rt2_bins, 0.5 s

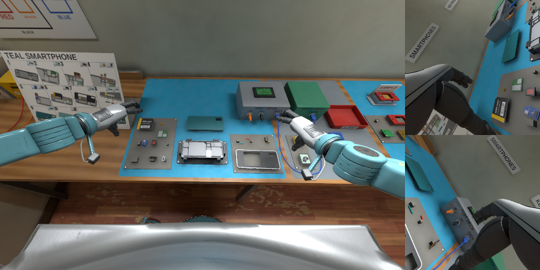R 434 -294 127, 43 -6 -90, 85 36 39, 96, tips 15 -12 123, 21 106 124, 4 106 125. L 474 266 138, 44 2 -90, -69 65 -32, 96, tips 15 12 123, 21 -106 124, 4 -106 125. Base. Head 0 58. Camera 138 0 587, 53 0 -85, 0 -100 0

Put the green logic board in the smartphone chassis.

0 128 128 128 128 128 128 0 128 128 128 128 128 128 128 128 128 128 128 120 128 128 128 0 128 128 128 128 128 128 128 128 128 128 128 128 128 128
